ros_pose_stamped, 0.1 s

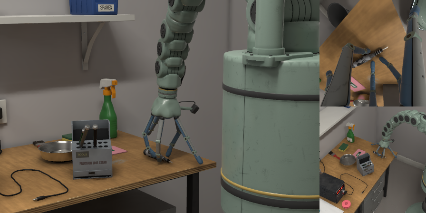R 594 -118 22, 14 0 -99, 0 100 0, 36, tips 0 -22 192, 133 -43 170, 17 23 193, -13 18 191, -136 -44 168. Camera -700 899 494, 77 -60 -19, -62 -79 0
pose: {position: {x: 0.5938, y: -0.1182, z: 0.0219}, orientation: {x: -0.001, y: 0.998, z: -0.001, w: 0.070}}
gripper: {position: 0.0362}
thumb: {thumb_x: 0.0000, thumb_y: -0.0221, thumb_z: 0.1916}
index: {index_x: 0.1331, index_y: -0.0433, index_z: 0.1704}
middle: {middle_x: 0.0167, middle_y: 0.0230, middle_z: 0.1933}
ring: {ring_x: -0.0131, ring_y: 0.0180, ring_z: 0.1914}
little: {little_x: -0.1358, little_y: -0.0441, little_z: 0.1680}

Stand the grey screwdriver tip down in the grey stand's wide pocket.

pose: {position: {x: 0.6220, y: -0.1178, z: 0.0378}, orientation: {x: 0.000, y: 0.998, z: -0.001, w: 0.069}}
gripper: {position: 0.0328}
thumb: {thumb_x: 0.0000, thumb_y: -0.0228, thumb_z: 0.1917}
index: {index_x: 0.1384, index_y: -0.0454, index_z: 0.1651}
middle: {middle_x: 0.0137, middle_y: 0.0184, middle_z: 0.1917}
ring: {ring_x: -0.0131, ring_y: 0.0186, ring_z: 0.1914}
little: {little_x: -0.1399, little_y: -0.0458, little_z: 0.1638}
